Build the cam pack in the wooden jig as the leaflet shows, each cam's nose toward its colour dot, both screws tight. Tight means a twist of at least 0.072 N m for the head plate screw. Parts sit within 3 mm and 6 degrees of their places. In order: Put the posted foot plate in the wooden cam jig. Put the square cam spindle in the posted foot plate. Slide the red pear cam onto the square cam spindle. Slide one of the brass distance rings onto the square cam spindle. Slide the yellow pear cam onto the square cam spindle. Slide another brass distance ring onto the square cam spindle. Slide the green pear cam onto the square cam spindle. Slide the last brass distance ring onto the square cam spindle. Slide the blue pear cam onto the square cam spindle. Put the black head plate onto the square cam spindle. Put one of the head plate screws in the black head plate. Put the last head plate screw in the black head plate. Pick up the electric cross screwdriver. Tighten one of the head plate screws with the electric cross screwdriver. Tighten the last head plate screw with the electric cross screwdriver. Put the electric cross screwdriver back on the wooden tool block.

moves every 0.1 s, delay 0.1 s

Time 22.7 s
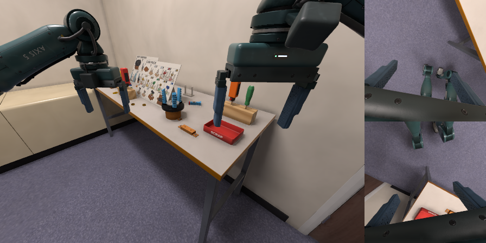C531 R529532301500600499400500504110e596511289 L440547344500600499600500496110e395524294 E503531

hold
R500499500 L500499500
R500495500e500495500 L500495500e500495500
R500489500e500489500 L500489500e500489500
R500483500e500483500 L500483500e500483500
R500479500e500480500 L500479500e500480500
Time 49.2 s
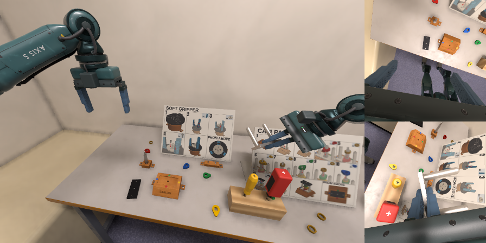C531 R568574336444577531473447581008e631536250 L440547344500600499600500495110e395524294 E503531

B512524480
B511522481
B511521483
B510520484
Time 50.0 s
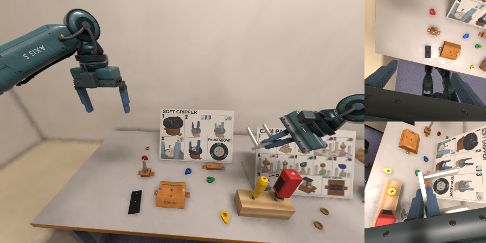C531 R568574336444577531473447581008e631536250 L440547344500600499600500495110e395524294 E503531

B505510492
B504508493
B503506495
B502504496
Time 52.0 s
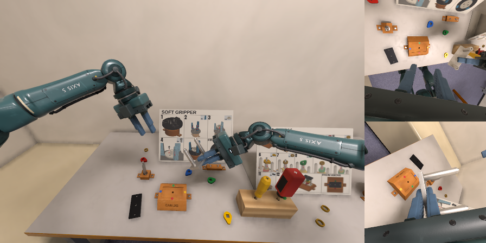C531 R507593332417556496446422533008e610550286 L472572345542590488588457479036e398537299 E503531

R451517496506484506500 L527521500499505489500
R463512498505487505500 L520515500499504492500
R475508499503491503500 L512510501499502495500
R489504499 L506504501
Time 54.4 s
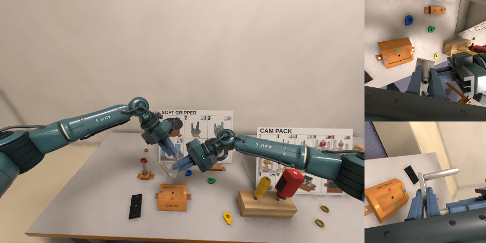C531 R490599331415550483447417517008e596559294 L490592343553583483579445473014e405551303 E503531

hold
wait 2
R500500500500500500514
R500500500500500500512
hold
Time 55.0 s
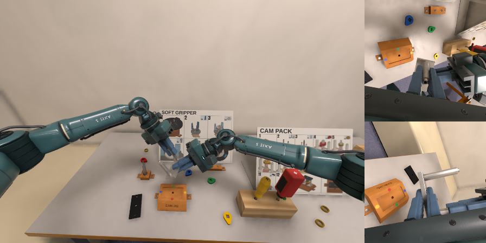C531 R490599331415550483447417517017e596559294 L490592343553583484579445473014e405551303 E503531

R500500500
R503498501
R508495502
R517489503
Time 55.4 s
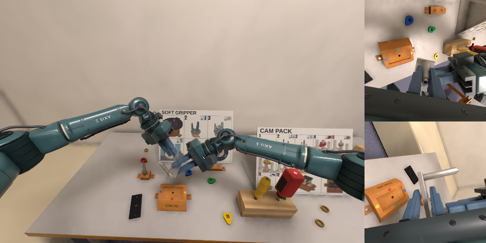C531 R491598331415550483447417517020e597559294 L490592343553583484579445473014e405551303 E503531

R527483503500501500500e518486491
R535475504500505498500e526479485
R538468503500511496500e532472479
R539463502499517494525 L500501500499498500500
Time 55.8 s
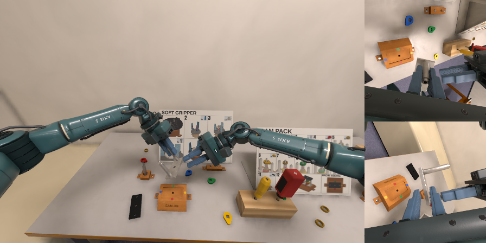C531 R504589333416553490447418521020e607551288 L490593343553583484579445473014e405551303 E503531

R542462499498523492500 L499504499498494501500
R547468497496526492500 L498508498497486504500
R553479494494526493500 L497512497495478507500
R558491493492526494500 L496515497494471508500
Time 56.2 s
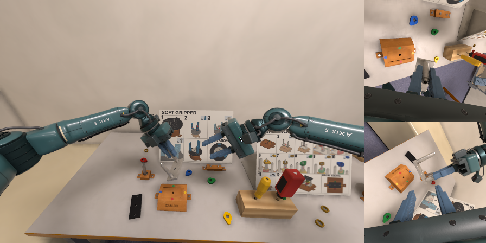C531 R524576332423562516449426543045e621538272 L489596343551586490585448490014e403550302 E503531

R563498493490527495500e525491450 L495518496493468509500
R564501492490527495500 L494519496492466510500
R565502491490526495500 L494519496492466510500
R565503491490526494500 L494519495492466510500
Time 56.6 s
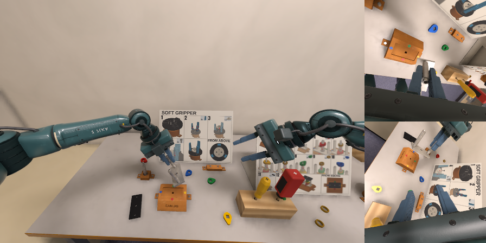C531 R550576329438571534466437569045e631537250 L487604341540592502585462536014e401549301 E503531

R566502491490526494500 L494519494492466510500
R566502490490526494500 L494519494492466509500
R567503490489526494500 L494519493492465509500
R566502490490527494500 L494519493492465510500e512496507
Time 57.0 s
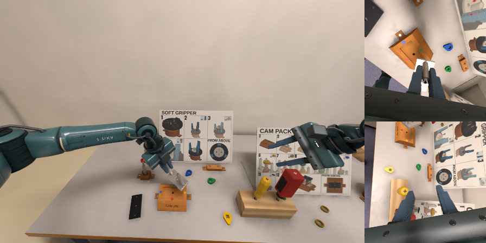C531 R578577325458580543491450586045e634541234 L484612338524597507561479576014e404548303 E503531

R567502489490527494500 L493519493492466510500
R568502488490527494500 L493517493492467509500
R568502488489526495500 L494517493493468509500
R567502488489526494500 L495514494494473508500
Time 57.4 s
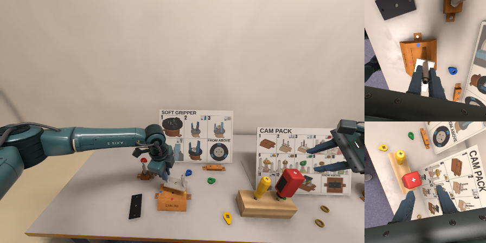C531 R605577321481589542522462590045e634544225 L482619335506600504521495598014e410548306 E503531

R567502487490526494500 L497510495496482505500
R564504487490527495500 L498505497497490503500
R559509487490527496500 L499502499499495501500
R549522489490527498500 L500500500
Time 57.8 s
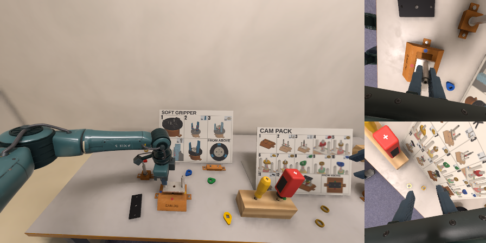C531 R631579315502595533552471580045e634544224 L481622334500600500502500600014e413550307 E503531

R536537492490526501500
R525550494491526503500
R518558495492527505500
R515561494492527506500
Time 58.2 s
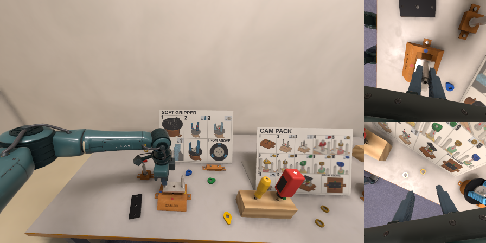C531 R644598312507598518580484557045e634543227 L481622334500600500502500600014e413550307 E503531

R514562495492527506500
R514560495493526506500e499501525
R513557495493525505500e498500529 Le500499501
R511547496494521504500e498501528
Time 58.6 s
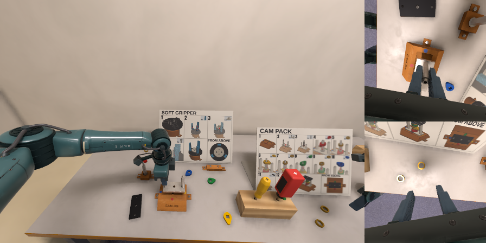C531 R649624310503600504597497524045e633544238 L481623334500600500502500600014e413550307 E503531

R508532498497515503500e498502522
R504518498498509502500
R501507499
hold
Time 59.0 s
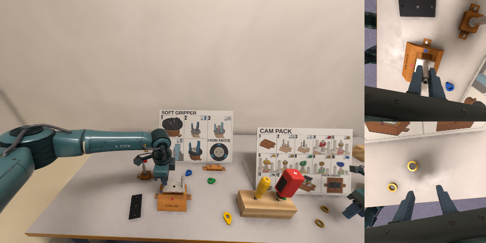C531 R651633310500600500600500509045e632545244 L481623334500600500502500600014e413550307 E503531

R500500500
hold
L500501499
L499504499502500499500
L497507498503501498500
L495510497504501496500
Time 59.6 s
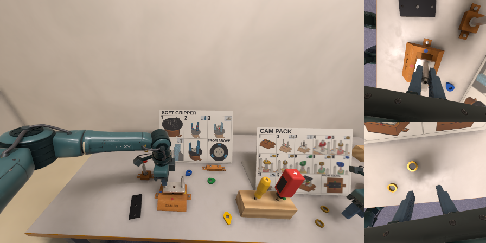C531 R651633310500600500600500509045e632545244 L480624334501600502502498600014e411551306 E503531

L496512497504500496500
L497512498504500498500
L498509498502500499500
L498505499
